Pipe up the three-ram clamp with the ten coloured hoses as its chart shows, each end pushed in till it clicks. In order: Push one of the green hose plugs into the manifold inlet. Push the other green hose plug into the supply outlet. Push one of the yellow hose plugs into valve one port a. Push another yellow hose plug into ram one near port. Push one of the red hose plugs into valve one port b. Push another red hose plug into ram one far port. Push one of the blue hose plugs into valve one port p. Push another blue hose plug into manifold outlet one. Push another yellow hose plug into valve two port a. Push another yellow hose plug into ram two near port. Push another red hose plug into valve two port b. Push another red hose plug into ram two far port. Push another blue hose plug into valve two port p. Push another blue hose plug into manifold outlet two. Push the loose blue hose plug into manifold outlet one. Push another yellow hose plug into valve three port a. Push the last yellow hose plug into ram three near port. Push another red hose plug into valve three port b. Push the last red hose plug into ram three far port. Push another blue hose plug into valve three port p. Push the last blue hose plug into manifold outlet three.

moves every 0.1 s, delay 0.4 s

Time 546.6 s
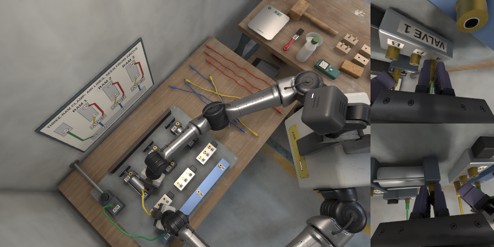C572 R454774257475582448590500456012e530737332 L462779232445582517470500405011e551715179

R500497500500500500510 L500497500500500500510
R500497500500500500507 L500497500500500500507
hold
hold
hold
hold
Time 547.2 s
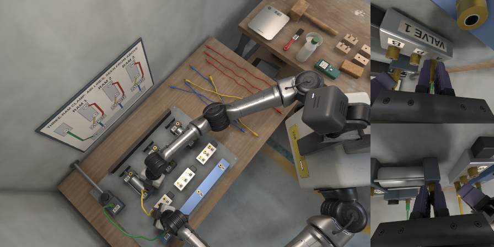C572 R454774257474582449590500455012e530736331 L462779232446582517470500404011e551714180

R502498504 L504500499
R505494510 L510495497
R508487517 L518487494
R511480522 L524480493
R511474522e497499534 L524474493
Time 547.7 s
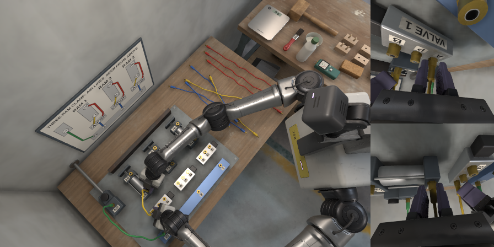C572 R454773257474582449590500456019e530737332 L462778232446582517470500405018e551714179

R509469517e496493525 L518469494
R505473510e497491515 L510474497500500500500
R501485504 L504487498
L501497500
hold
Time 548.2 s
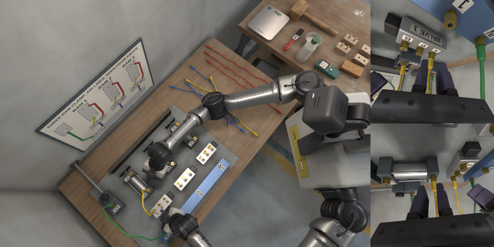C572 R459762267474582449589501455019e528738347 L473766229445582517470500404018e558707170

hold
B498498499
B493493497
B486486495
B478479492
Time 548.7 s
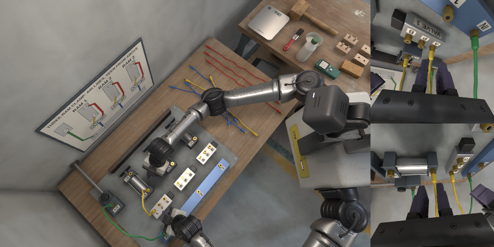C572 R460758268474582449590500455019e528736349 L474763228445582517470500404018e559706169

R503502503 B470472490
B464465487
B460459485
B456455483
B453452483
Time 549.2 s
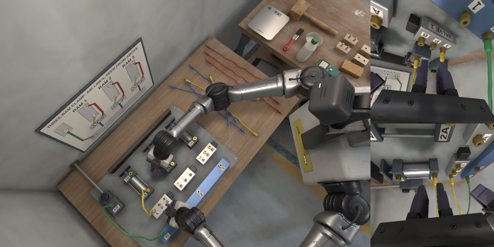C572 R468758283473582450588500453019e537736360 L481763243446582518468500405018e564706179

B452450482
B453449482
B454449482
B457450483
B460452484
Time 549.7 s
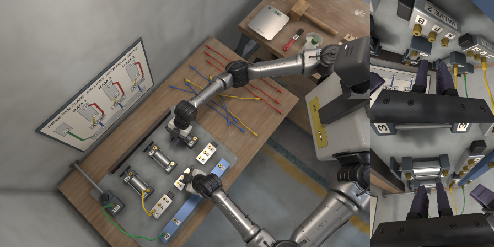C572 R488758316470582451586500448019e562736391 L499763275447582521463500407018e579706209

B464457485
B470463487
B476469490
B482477493
B488485495
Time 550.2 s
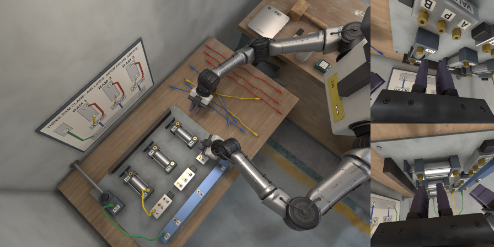C572 R510758352468582453582500443019e588736422 L518763311448582525457500410018e594706239

hold
hold
hold
hold
hold
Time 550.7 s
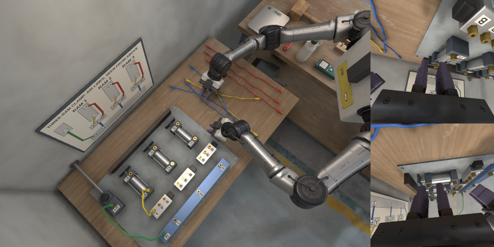C572 R519759367466582454581500441019e599736435 L526763325449582526455500411018e601706252

hold
hold
hold
hold
hold
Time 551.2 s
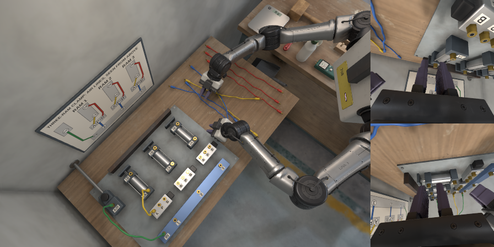C572 R519758366466582454581500441019e599736434 L526763325449582526455500411018e600706251

R501502509503496497517 L509501504498501496517
R502504518507491495500 L519502508496501493500
R502505526511488494500 L527503512494502490500
R503506529512487493500 L531505514493502488500
R503507529513487493500 L533504514493502487500
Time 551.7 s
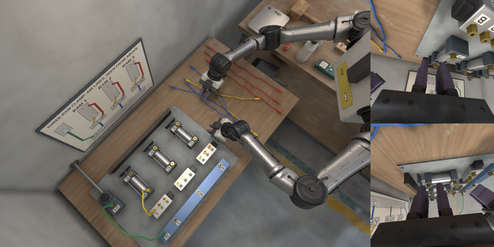C572 R519759367468583454582500443019e599736434 L527763325451583525455500411018e600705252

R503507529513487494500e498491499 L533504514493502487500e493492512
R503506528513486495500e496486500 L532504514493503487500e492492514
R503506528514486495500 L533504514493503487500e492495514
R502505529515487496500 L533503514492502487500e491494517
R502506528514487497500 L532503514492502487500
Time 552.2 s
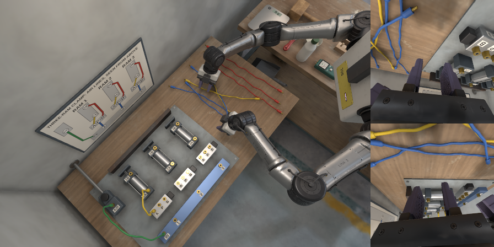C572 R520762383489595470594500465036e597730435 L544765333472595515451500413035e597702256

R503506527514486497500 L532503514492502487500
R503505527514486498500 L532503515493502487500
R503506527515487499500 L532504515492502487500
R503505527515487500500 L532504515492503487500
R503505526514486500500 L532503515492503488500
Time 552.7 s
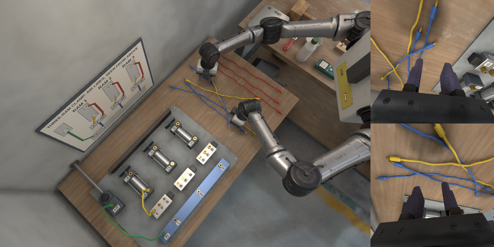C572 R521765396499600491599500488036e595724435 L560767339493600504448500415035e593700264

R502505526514486501500 L532503515492502488500
R503505525514487502500 L532503515492502488500e492502525
R503504525514487503500 L531503515492502488500
R504504525514487503500 L531502515491502488500
R504504525514486503500 L531503515491502488500
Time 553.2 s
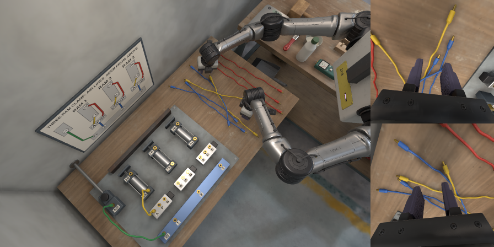C572 R523768411497598520599500515036e596723440 L578769348517598488444500417035e588701275

R504503524514486504500 L531503515491502488500
R504503524513487505500 L531503515491502488500
R505503523512487506500 L531502515491502488500e496508529
R506503524513486507500e510496528 L531502515492503488500e498509530
R506503524513486507500e512494527 L531503515491503488500e499512530
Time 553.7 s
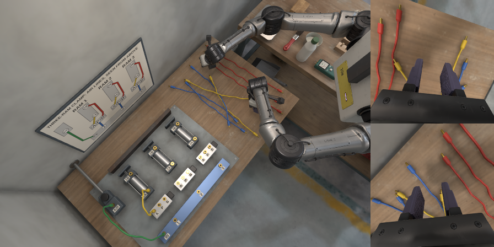C572 R525770424483589541592500539036e599723451 L594770356537589473441499419035e585704289

R505502523512487508500 L531503516491502488500e500512529
R505508524511487508500 L531508516491502488500
R505507525511486509500 L531508515491502489500
R503510526510486509500 L529512515491502490500
R501515526509487509500 L525516513492502491500
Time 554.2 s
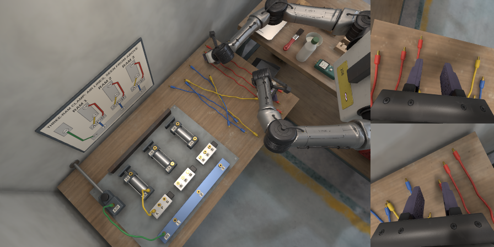C572 R527772437460575553580500560036e605722464 L610772364553574458437500422035e584710305

R498519522507490507500 L518518509494501493500
R496519517505494505500 L511517505497501496500
R496513509 L504511501
L500504500500500500500
R499500500
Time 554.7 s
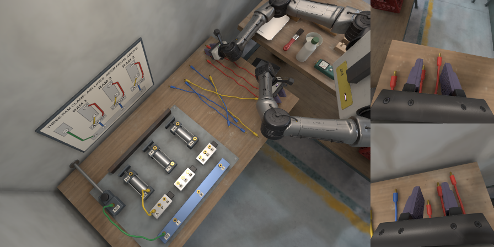C572 R528779449439559553565500576036e613725477 L623779371562558447435500424035e586721319

hold
R500502500500499500483 L500501500500500500483
R499509502 L501509502500498500500
R497517504500499500500 L501518504500497500500
R498519503500499500500 L501519504500497500500
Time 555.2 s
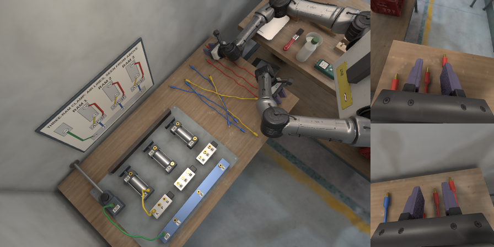C572 R527781451438558553565500576036e613726477 L623781371562557446435500424035e587724321

R500516502 L500516502
R500512501 L500512500
R500509500 L500509500
R500505500
L500502500
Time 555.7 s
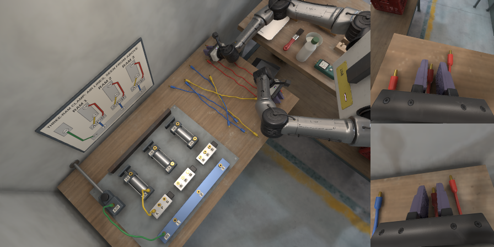C572 R526789452437557552563500578019e614730476 L624789372564557449438500422018e588728322

hold
R500502500500500500482 L500502500500500500481
hold
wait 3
R500502501
hold
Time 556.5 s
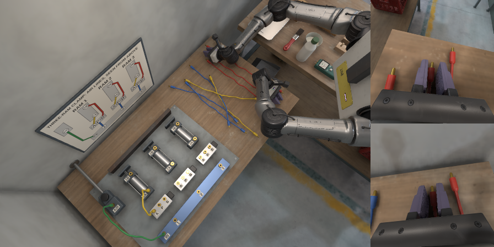C572 R526790452436557552563500578015e614731475 L624790372564557448438500422015e588730322

hold
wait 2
R501493501496500495500e499490503 L500497500503500503500
R502484500492501491500 L499490500506500507500
R502474498490502488500 L497483501508500509500
R504473496489504487500 L494480502508501510500e493475491
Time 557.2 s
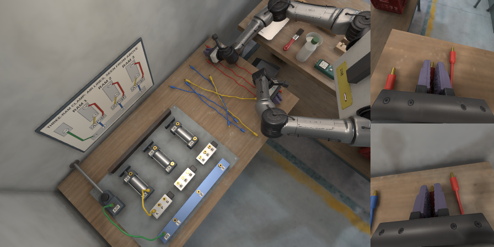C572 R526790452436557552563500578011e614731475 L624790372564557448438500422011e588730322

R506473494488506487500 L492480502508501510500e494474493
R508475493488508487500 L490481502509501511500e494473491
R509477493488510488500 L487484502509502510500
R510479491489511489500 L485484503509503510500
R512481491489512491500 L482485504509503510500
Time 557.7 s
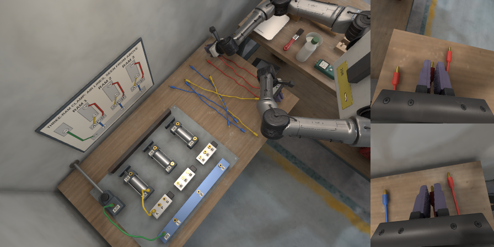C572 R528779450453577543567500574011e613722478 L622782373553572456437500423011e586719318

R513484490490513492500 L479488504509503510500
R514486490490515493500 L476490504509504510500
R514487490490515493500 L472491505509504510500
R515488490490515494500 L468493505509505510500
R515489490491516495500 L465495506509506509500
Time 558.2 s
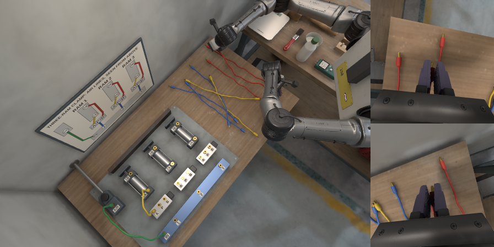C572 R534768446476591533581500559011e612717478 L613774374537587467433500426011e584709313

R515491490490516496500 L464497506509506509500e499492491
R515492490490515496500 L463497506510506509500e500491492
R515493490489515497500e505499507 L463497506510506509500
R516494490489515497500e508502509 L465498506510505508500
R516491490488515498500e509501510 L465496506510505508500
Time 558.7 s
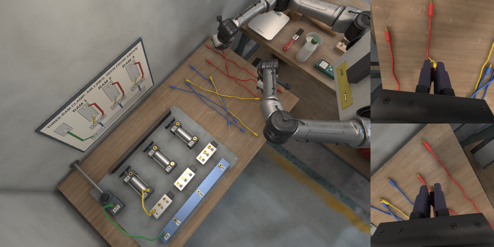C572 R542762441493598520594500534011e612717478 L597771377519596479426500432011e583703308

R516496491488515498500 L465499505510506508500
R516495491488515499500 L466497505511506508500
R516495491488514500500 L467497505511505508500
R516495490488514501500 L467498505511505507500
R517495490488514501500 L467498505511505507500
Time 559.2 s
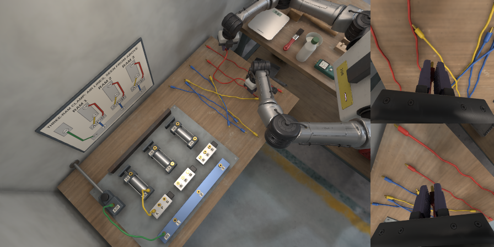C572 R551758435500600499600500504011e616718483 L576769380502600498419500441011e583701303

R517496490488515501500 L467498505511505507500
R517496491488514502500 L467497505511505507500
R517496491488514503500 L467498505512505507500
R517496490488514504500 L468498505512505507500e501508492
R517497490489514505500 L468498505512505506500e501508494
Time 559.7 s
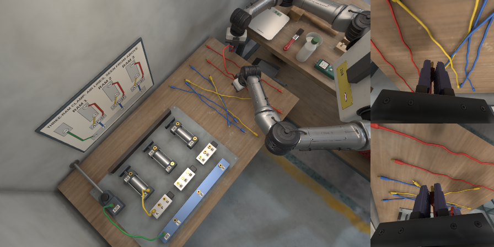C572 R560755430495597478597500478011e624721490 L558768383490598518414500449011e584705298

R517498490489514505500 L468498504511505506500
R518497490489514505500 L467499504512505506500
R518497490489514506500e523501513 L468498505512505506500
R516497491490513506500e522500512 L471499504511504505500
R514498492492511506500 L477499504509503504500
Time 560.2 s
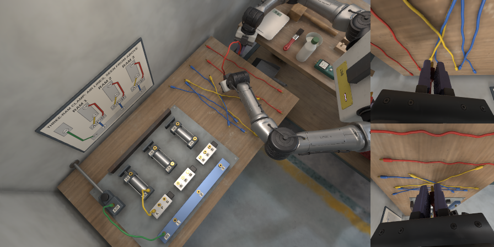C572 R568754426481591463590500456011e635725498 L543767385482591537410500457011e584710294

R508500495495506503500 L486500503505502502500
R503500498498502501500 L495500501502501501500
R500500500
hold
R500500500500500500500
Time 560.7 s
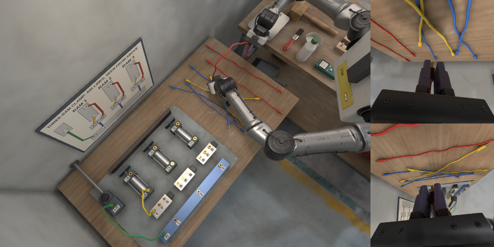C572 R575753421465582455579500438011e644726503 L530767387479582553407500463011e585717295

hold
R500500500 B501501501
B504505504
B509512511
B515521519
B522529528
